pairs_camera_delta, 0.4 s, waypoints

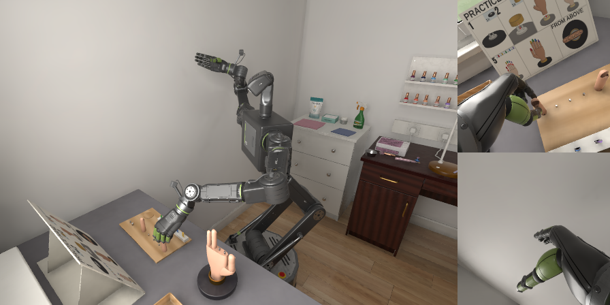R -133 -505 1372, -74 1 -67, -60 -46 66, 96, tips 15 -12 123, 21 106 124, 4 106 125, -13 107 122, -28 104 102. L -251 327 989, -23 82 53, 68 -25 69, 8, tips 16 -31 124, 16 -64 125, 6 -43 73, -10 -40 65, -21 -39 59. Base. Camera 789, 1 -91 -42

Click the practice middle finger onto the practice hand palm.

R: position x=+0 y=+0 z=+0 rotation rx=-0.3 ry=+0.6 rz=-0.1 | L: rotation rx=-0.1 ry=-0.2 rz=+0.2 grip=-8 thumb thumb_x=+1 thumb_y=-15 thumb_z=-4 index index_x=+2 index_y=+14 index_z=-4 middle middle_x=+0 middle_y=+0 middle_z=-4 ring ring_x=+0 ring_y=+0 ring_z=-4 little little_x=+0 little_y=+0 little_z=-2 | base forward=+0 left=+0 turn_left=+0.0
